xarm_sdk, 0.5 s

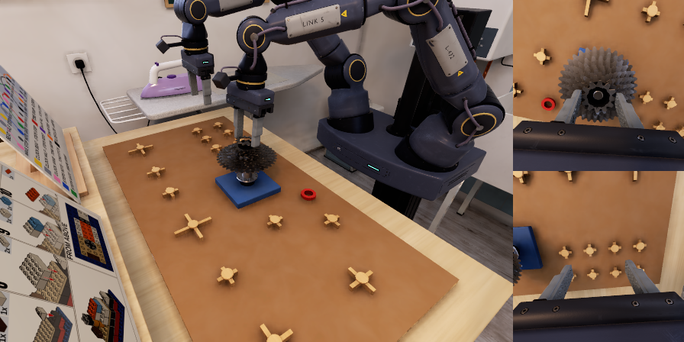R 556 -310 193, -1 -1 -100, 0 -100 1, 80. L 553 -62 163, 10 2 -99, 15 -99 0, 51. Base. Camera 879 460 482, -46 -68 -56, -83 56 0
right.set_servo_cartesian([556.0, -309.6, 193.1, 179.1, 0.3, -0.2])
right.set_gripper_position(616)
left.set_servo_cartesian([553.1, -62.2, 162.8, -179.9, -6.0, 8.6])
left.set_gripper_position(396)
base.move(0.0, 0.0, 0.0)

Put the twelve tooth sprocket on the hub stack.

right.set_servo_cartesian([556.0, -309.6, 193.0, 179.1, 0.3, -0.2])
left.set_servo_cartesian([553.3, -61.9, 159.5, -179.5, -5.0, 8.5])
left.set_gripper_position(321)
